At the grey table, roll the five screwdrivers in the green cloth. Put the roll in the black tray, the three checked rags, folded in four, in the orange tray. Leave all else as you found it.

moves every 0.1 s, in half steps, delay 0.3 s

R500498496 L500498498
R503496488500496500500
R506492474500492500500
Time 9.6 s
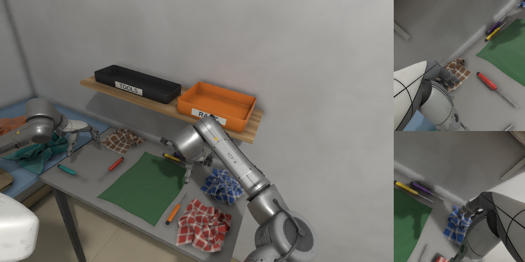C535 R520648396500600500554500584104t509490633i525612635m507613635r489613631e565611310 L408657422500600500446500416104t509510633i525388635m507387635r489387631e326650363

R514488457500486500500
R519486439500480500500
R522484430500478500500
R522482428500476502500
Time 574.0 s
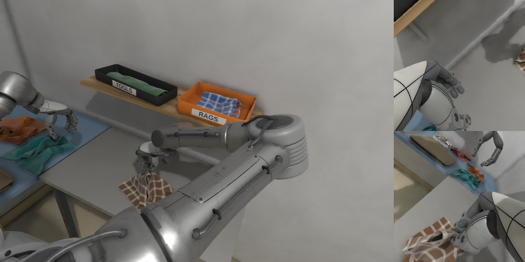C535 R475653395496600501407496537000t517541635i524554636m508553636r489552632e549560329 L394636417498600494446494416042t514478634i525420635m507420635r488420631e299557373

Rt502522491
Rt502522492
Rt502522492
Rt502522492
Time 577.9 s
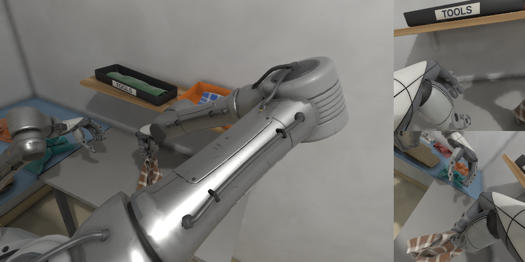C535 R477629390500600499417500556000t517541634i524554636m508553636r489552632e547532320 L431634404553584511493518402042t514478634i525420635m507420635r488420631e346660350

R504466498498504500500t502522492 L526494482502486482500
R504464500t502522492 L524494482502484482500
R504464500500502500500t502522491 L524494480502484480500
R504466500500502500500t502522491 L522494480502486480500
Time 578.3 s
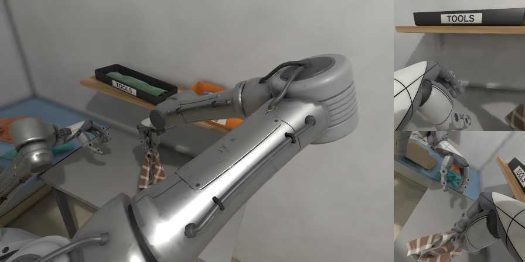C535 R479622390500600498418501558000t517541634i524554636m508553636r489552632e548530317 L437633401562576519507519402042t514478634i525420635m507420635r488420631e354665342

R504466500500504500500t502522491 L520492480504486480500e526514460
R504468502t502522492 L518494481504484480500e510508475
R502468502498502500500t502522492 L518494479502484480500e501504486
R502468502498502500500t502522492 L516494479502486480500e497500494
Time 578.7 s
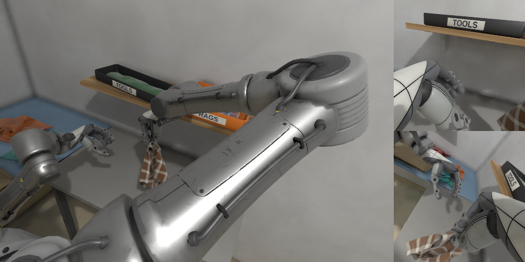C535 R480615390499600498419501559000t517541634i524554636m508553636r489552632e549528314 L443631397569567527520519404042t514478634i525420635m507420635r488420631e361669332

R502468502498504500500t502522491 L514494479502486480500e494500495
R504470502t502522491 L512496479502486480500e494500497
R504472500500502500500t502522491 L512494479502486480500e501502494
R504472502500502500500t502522492 L510496477502486480500e507504485
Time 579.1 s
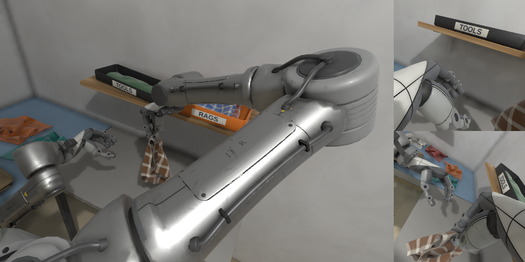C535 R481609391499600497421501561000t517541635i524554636m508553636r489552632e549527312 L446630394574556536533516407042t514478634i525420635m507420635r488420631e361670330

R504472502500504502500t502522492 L510496477502484480500e507504487
R504472502t502522492 L508496475502484480500e502500496
R502474502498504500500t502522491 L508496477502486480500e499498506
R502474504t502522491 L506496474502486480500e499498508
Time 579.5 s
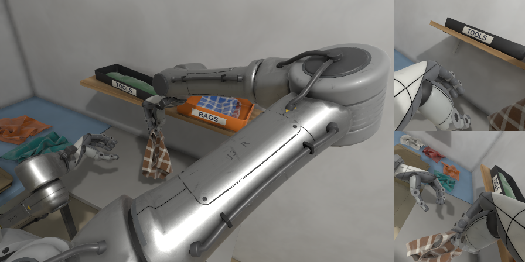C535 R482603392499600497422501562000t517541635i524554636m508553636r489552632e550525310 L449629390577545545545512412042t514478634i525420635m507420635r488420631e362671327

R502474504t502522491 L504498474502486482500e503498510
R502474502500502500500t502522491 L502498474504486482500e506500505
R502476500500504500500t502522492 L502500474502486482500e511504491
R502480500t502522492 L502498478501488484500
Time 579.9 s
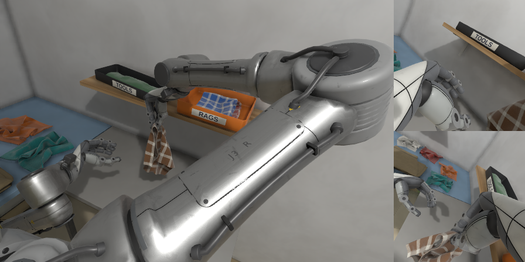C535 R483598393498600496423501564000t517541634i524554636m508553636r489552632e549524309 L450628385577534554556506417042t514478634i525420635m507420635r488420631e362670328

R502484502t502522492 L499498484501492490500
Rt502522491
R498498500498500500500t502522491 L498500498500500498500
Rt502522491
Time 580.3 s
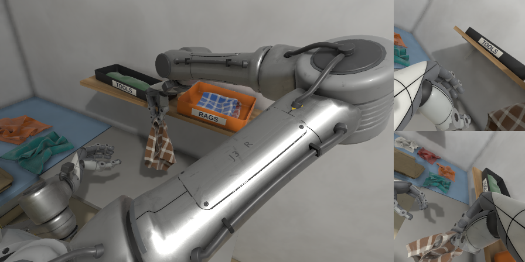C535 R484594393498600496424501565000t517541635i524554636m508553636r489552632e549523308 L451627381575525561563501422042t514478634i525420635m507420635r488420631e364671324

Rt502522492
Rt502522492
Rt502522492
R496498498t502522491
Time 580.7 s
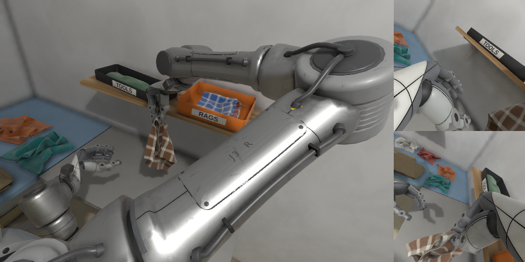C535 R484594394498600495424502565000t517541634i524554636m508553636r489552632e549523309 L451627381575524561563500422042t514478634i525420635m507420635r488420631e364671324

R494498497t502522491 L496498500
Rt502522491
Rt502522492
Rt502522492
Rt502522492
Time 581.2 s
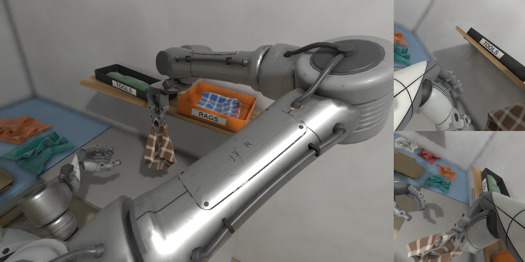C535 R483594393498600495424502565000t517541634i524554636m508553636r489552632e549523309 L451627381575524561563500422042t514478634i525420635m507420635r488420631e364671324

Rt502522491
Rt502522491
Rt502522491
Rt502522491
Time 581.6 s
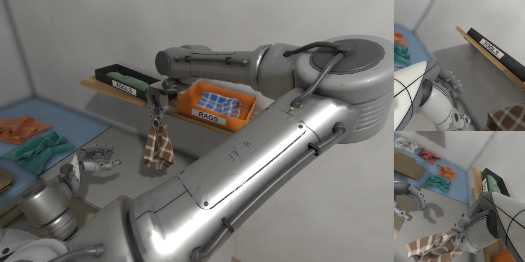C535 R483594393498600495424502565000t517541635i524554636m508553636r489552632e549523309 L451627381575524561563500422042t514478634i525420635m507420635r488420631e364671324

Rt502522492
R498496498502498500500t502522492 Lt500501500i500499500m500499500r500499500
R498492496502494500500t502522492 L498500500500502498500
R499488494500488500500t502522491 L498502502502504498500
R497486492500484500500t502522491 L496502502502506498500
R497486492500482500500t502522491 L496502502502508498500
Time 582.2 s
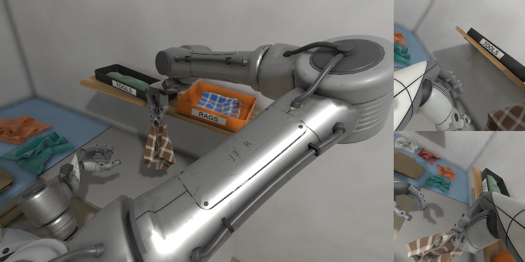C535 R483594393498600496423501564000t517541635i524554636m508553636r489552632e550523308 L451627381575524561563500422043t514479634i525420635m507420635r488420631e363671324

R499484492500482502500t502522492e503512506 L496504504500508498500
R499484492500480502500t502522492 L496504504500508496500
R499484492500480502500t502522492 L496504502502508496500
R497484490500480500500t502522491 L496504502502508498500
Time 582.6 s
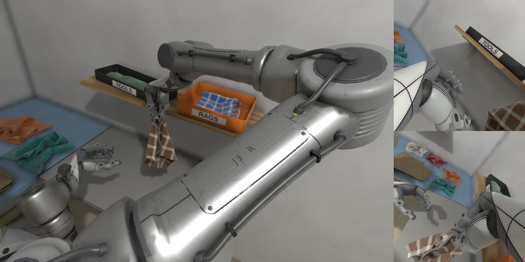C535 R483591392498600496417501555000t517541634i524553635m508553636r489552632e551526309 L450628382579522558559500419044t514479634i525419635m507419635r488419631e359671326

R497482492502482502500t502522491 L496502504502508498500
R499486492502480500500t502522491 L498502504502506496500
R499488492500480500500t502522492 L500502504502508496500
R499488492498480500500t502522492 L501502508500508498500e478490522
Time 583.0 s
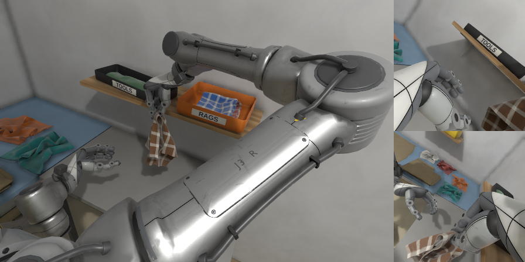C535 R483589391498600496410500543000t517541634i524553636m508553636r489552632e552528310 L450629383582521553555500416044t514479634i525419635m507419635r488419631e353670327

R497490492500480502500t502522492 L503500510500510498500
R497490492500480502500t502522491 L505500510502510496500
R499492492500480500500t502522491 L507502509502508496500
R499492492500480500500t502522491e493506515 L507500509502508498500
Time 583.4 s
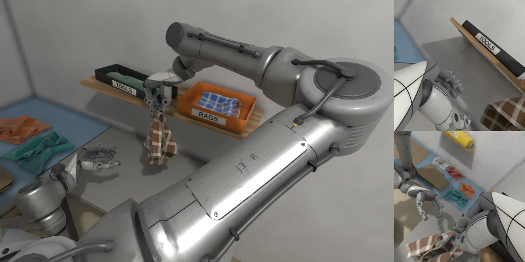C535 R483586389498600496405499530000t517541635i524553635m508553636r489552632e552531312 L451629384585518549550500413044t514479634i525419635m507419635r488419631e349668330

R497490492500478500500t502522491 L507500511500510498500
R497490492500478502500t502522491 L507502511500510496500
R497492492500478502500t502522491 L507502511500510496500
R499492492500480500500t502522491 L507502511502508498500
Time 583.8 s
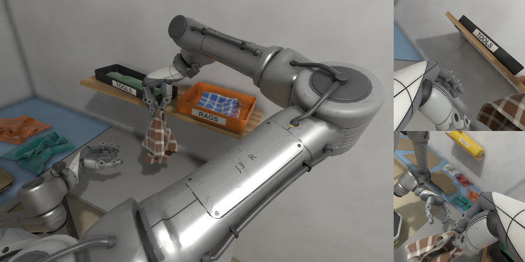C535 R483585388498600496401498516000t517541634i524553635m508553636r489552632e551532314 L453630386589516543544500410044t514479634i525419635m507419635r488419631e346666334

R499492492500480500500t502522491 L507500511502508498500
R499490492500480500500t502522491 L505500508502510498500
R499492490500480500500t502522491 L505500508500510498500e484486525
R497492490500478500500t502522491 L507500511500510496500e488490517
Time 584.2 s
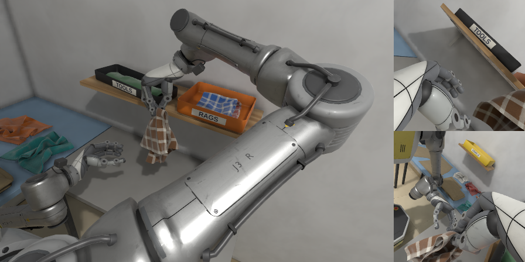C535 R483583387498600496400498500000t517540634i524553635m508553636r489552632e550534317 L455630389592514538538500408044t514479634i525419635m507419635r488419631e343665337

R499490492500478502500t502522491 L507502511500508496500e494496505
R499492492500480502500t502522491 L507502509502508498500e496500498
R499492492500480500500t502523491 L507500509502510498500e498502496
R499490492500480500500t502523491 L507500511502510496500e500502496
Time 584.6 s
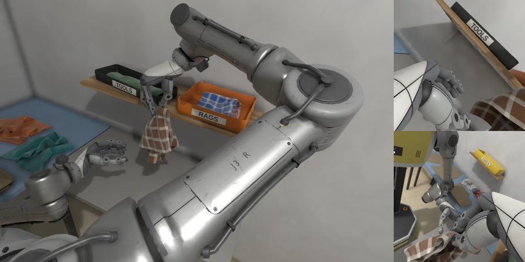C535 R483582385498600496401497485000t517540634i524553635m508553636r489552632e549535319 L456631391594512531531499405044t514479634i525419635m507419635r488419631e341663339

R499490492500480500500t502523491 L507500511500508496500e500502496
R499492492500482500500t502523491 L505500508500508498500e503502494
R497494492500486500500t502523491 L506500505500506498500e505504492
R499496494500492500500t502523491 L502500502e505504494
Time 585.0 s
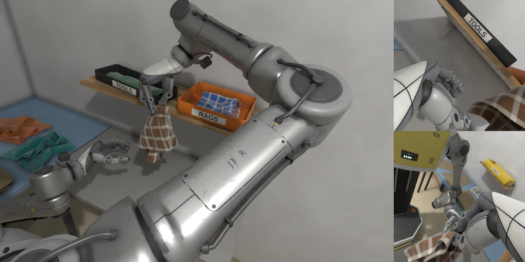C535 R483580384498600496404496471000t517540634i524553635m508553636r489552632e547536322 L458631393596510525525500403044t514479634i525419635m507419635r488419631e340663338

Rt502523491 Le504502498
Rt502523491
Rt502523491
R498498498t502523491
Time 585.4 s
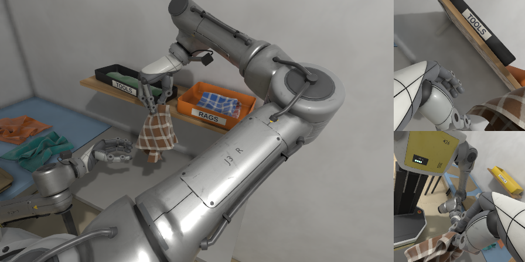C535 R483579383498600496407496463000t517540634i524553635m508553636r489552632e547536323 L459631394597509522522499402044t514479634i525419635m507419635r488419631e341664337

Rt502523491
Rt502523491
Rt502523491 L500498496
Rt502523491
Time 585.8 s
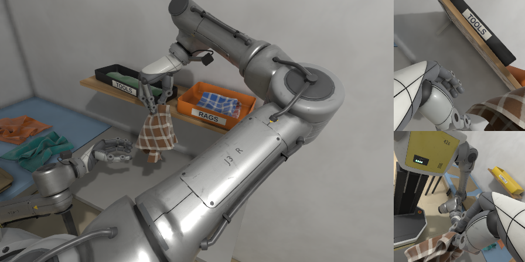C535 R483579383498600495407496463000t517540634i524553635m508553636r489552632e547536323 L459631394597509522522499402044t514479634i525419635m507419635r488419631e341664337

Rt502523491
Rt502523491
Rt502523491
Rt502523491
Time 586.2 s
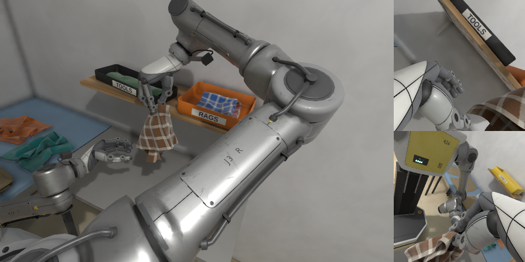C535 R483579383498600495407496463000t517540634i524553635m508553636r489552632e546536323 L459631394597509522522499402044t514479634i525419635m507419635r488419631e341664337

Rt502523491
Rt502523491
Rt502523491 L500500498
Rt502523491 L504500500
Rt502523491 L510498501
Rt502523491 L516496501
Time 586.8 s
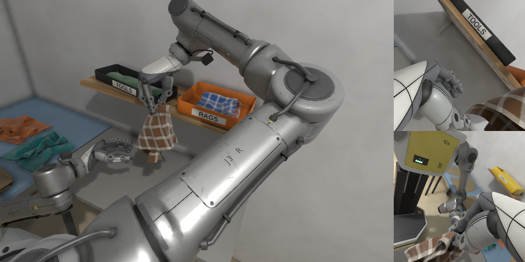C535 R483579383498600495407496463000t517540634i524553635m508553636r489552632e547536323 L459631394597509522522499402044t514479634i525419635m507419635r488419631e341664337

Rt502523491 L520498502
Rt502523491 L522498502
Rt502523491 L524498502
Rt502523491 L522498502
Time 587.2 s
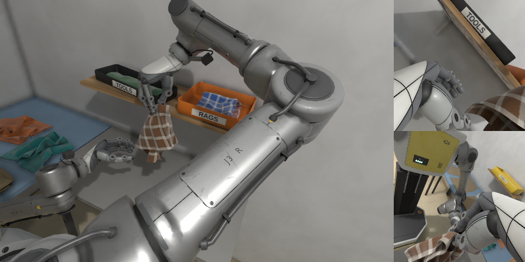C535 R483579383498600495407496463000t517540634i524553635m508553636r489552632e547536323 L462631395597509522522499402044t514479634i525419635m507419635r488419631e344665337

Rt502523491 L520498504
Rt502523491 L518498504
Rt502523491 L516498501e515498515
Rt502523491 L516498501e513496515
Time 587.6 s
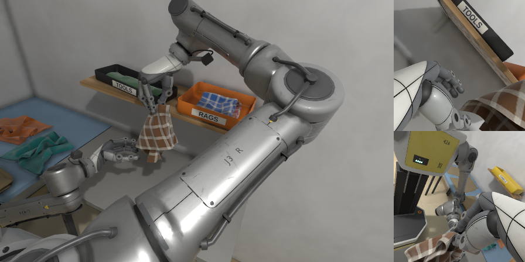C535 R483579383498600495407496463000t517540634i524553635m508553636r489552632e546536323 L467631395597509522522499402044t514479634i525419635m507419635r488419631e349666339

Rt502523491 L516498503e515498511
Rt502523491 L516498503
Rt502523491 L516498501
Rt502523491 L512498501
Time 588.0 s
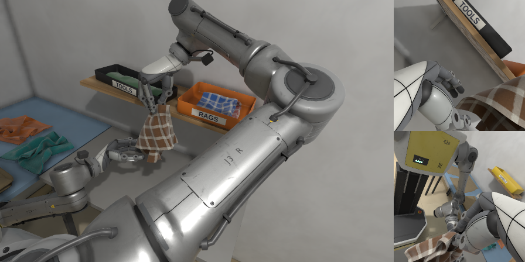C535 R483579383498600495407496463000t517540634i524553635m508553636r489552632e547536323 L471631396597509522522500402044t514479634i525419635m507419635r488419631e353665341

Rt502523491 L508498501
Rt502523491
Rt502523491 L500498498
Rt502523491
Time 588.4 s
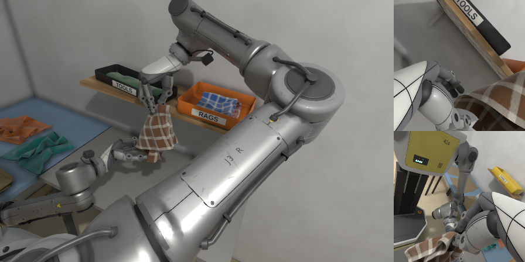C535 R483579383498600495407496463000t517540634i524553635m508553636r489552632e547536323 L474631397597509522522499402044t514479634i525419635m507419635r488419631e356666341

Rt502523491
Rt502523491 Lt500498500i500501500m500501500r500502500
Rt502523491 Lt501494500i500505500m500505500r500505500
Rt502523491 Lr500505500
Rt502523491 Lt501495500i500505500m500505500r500505500
Rt502523491 Lt501496500i500505500m500505500r500505500
Rt502523491 Lt501496500i500505500m500505500r500505500
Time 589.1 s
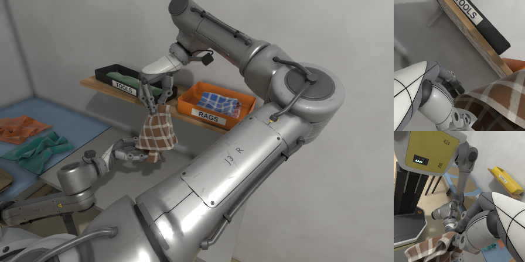C535 R483579383498600495407496463000t517540634i524553635m508553636r489552632e547536323 L474631397597509522522499402035t514474634i525423635m507423635r488423631e356666341

Rt502523491 Lt501496500i500505500m500505500r500505500
Rt502523491 Lt501496500i500505500m500505500r500505500
Rt502523491 Lt501496500i500505500m500505500r500505500
Rt502523491 Lt501496500i500505500m500505500r500506500
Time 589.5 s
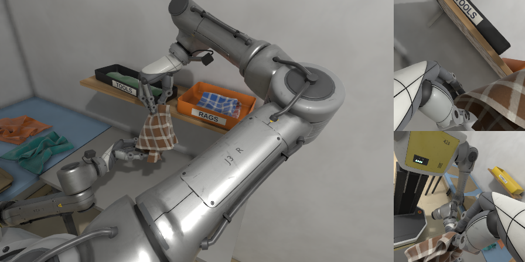C535 R483579383498600495407496463000t517540634i524553635m508553636r489552632e547536323 L474631397597509522522499402025t515470634i525429635m507429635r488429631e356666341

Rt502523491 Lt501496500i500505500m500505500r500506500
Rt502523491 Lt501496500i500505500m500505500r500506500
Rt502523491 Lt501496500i500505500m500505500r500506500
Rt502523491 Lt501496500i500505500m500505500r500506500
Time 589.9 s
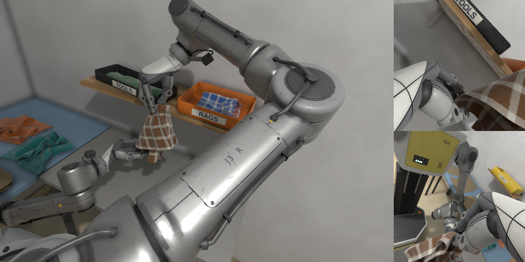C535 R483579383498600495407496463000t517540634i524553635m508553636r489552632e547536323 L474631397597509522522499402013t516465634i525435635m507435635r488437632e356666341

Rt502523491 Lt501496500i500506500m500505500
Rt502523491 Lt501496500i500505500m500505500
Rt502523491 Lt501496500i500504500m500504500r500502500
Rt502523491 Lt501496500i500506499m500506500r500505500
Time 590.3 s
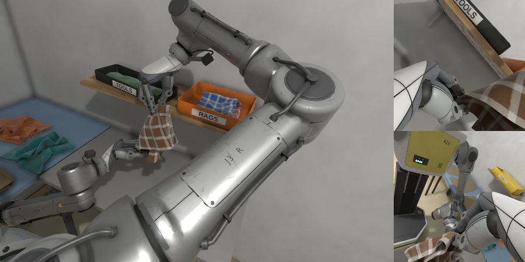C535 R483579383498600495407496463000t517540634i524553635m508553636r489552632e547536323 L474631397597509522522499402002t517460634i525442636m507442636r488444632e356666341

Rt502523491 Lt501495500
Rt502523491 Lt501493499
Rt502523491 Lt501492498i498504499m499504498
Rt502523491 Lt502483494i497509496m499507496
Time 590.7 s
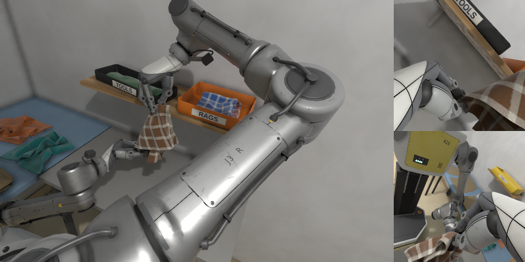C535 R483579383498600495407496463000t517540634i524553635m508553636r489552632e547536323 L474631397597509522522499402000t517459635i526446636m507446637r488448632e356666341

Rt502523491 Lt503475490i496513494m499509495
Rt502523491 Lt503474490i496515494m499510495
Rt502523491 Lt503475490
Rt502523491 Lt503475490i495513494
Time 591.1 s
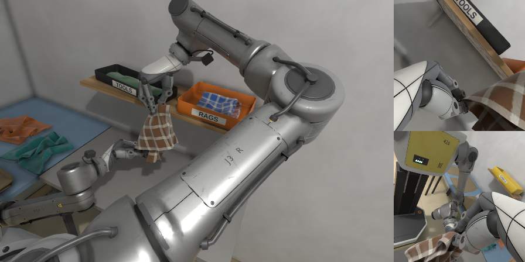C535 R483579383498600495407496463000t517540634i524553635m508553636r489552632e547536323 L474631397597509522522499402000t517457635i526446635m507446637r488449632e356666341

Rt502523491 Lt503475490
Rt502523491 Lt503475490i494512495m500509495
Rt502523491 Lt503476490
Rt502523491 Lt503476490
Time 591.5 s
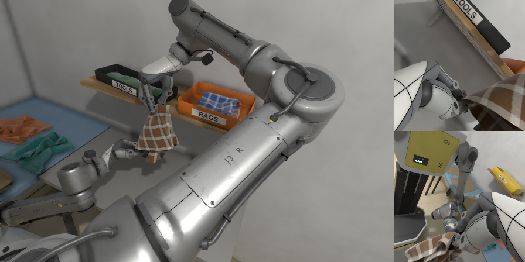C535 R483579383498600495407496463000t517540634i524553635m508553636r489552632e547536323 L474631397597509522522499402000t517457635i527447635m506446637r488449632e356666341

Rt502523491 Lt503475490
Rt502523491 Lt503475490
Rt502523491 Lt503475490
Rt502523491 Lt503475490
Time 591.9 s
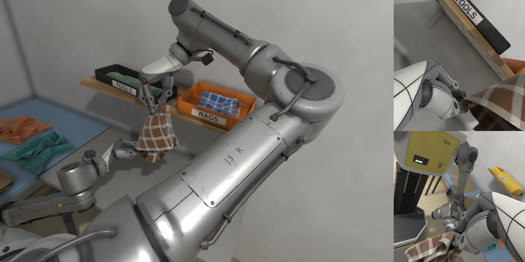C535 R483579383498600495407496463000t517540634i524553635m508553636r489552632e547536323 L474631397597509522522499402000t517457635i527448635m507447637r488449632e356666341

Rt502523491 Lt503475490
Rt502523491 Lt503475490
Rt502523491 Lt503475490
Rt502523491 Lt503475490
Rt502523491 Lt503475490
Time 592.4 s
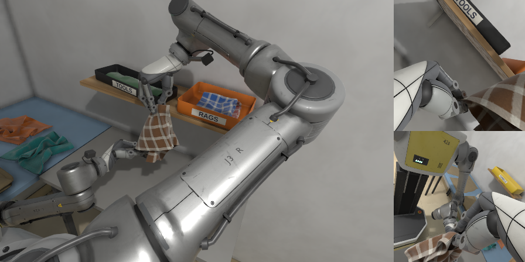C535 R483579383498600495407496463000t517540634i524553635m508553636r489552632e547536323 L474631397597509522522499402000t517457635i527448635m507447637r488449632e356666341

Rt502523491 Lt503475490
Rt502523491 Lt503475490
Rt502523491 Lt503475490
Rt502523491 Lt503475490
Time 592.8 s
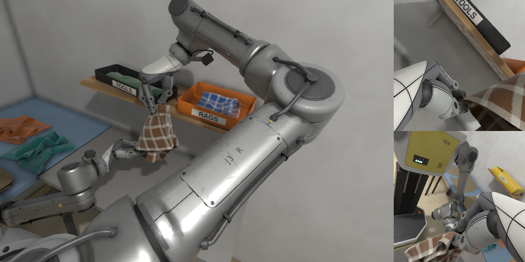C535 R483579383498600495407496463000t517540634i524553635m508553636r489552632e547536323 L474631397597509522522499402000t517457635i527448635m507447637r488449632e356666341

Rt502523491 Lt503475490
Rt502523491 Lt503475490
R502498496500502500500t502523491 L498496498500500502500t503475490
R505500494500508500500t502523491 L496492500500502504500t503475490
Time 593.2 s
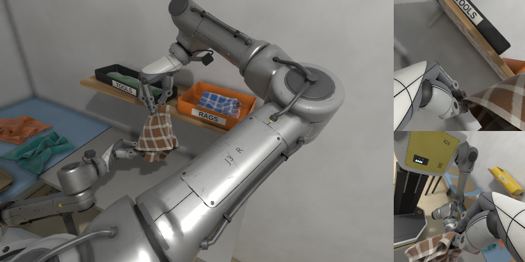C535 R483579383498600495407496463000t517540634i524553635m508553636r489552632e547536323 L474631397597509522522499402000t517457635i527448635m507447637r488449632e356666341

R511502491500516500500t502523491 L492486501499500508500t503475490
R515502489500520500500t502523491e516492473 L490482501499500510500t503475490
R517502487500522500500t502523491 L490478501499500512500t503475490
R515500485500524498500t502523491 L488480501497500512500t503475490
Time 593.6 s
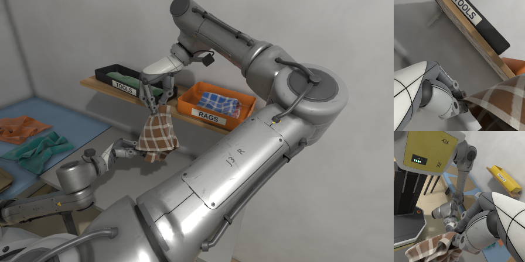C535 R484580383498600495405496468000t517540634i524553635m508553636r489552632e548536321 L473630398597512521522500402000t517457635i527448635m507447637r488449632e355665344

R517502487500524498500t502523491 L488478503497500512500t503475490
R517504487500524498500t502523491 L488478501497500512500t503475490e499480540
R517506487500524500500t502523491 L488476503497500512500t503475490
R517506487500524500500t502523492 L488478503497500512500t503475490
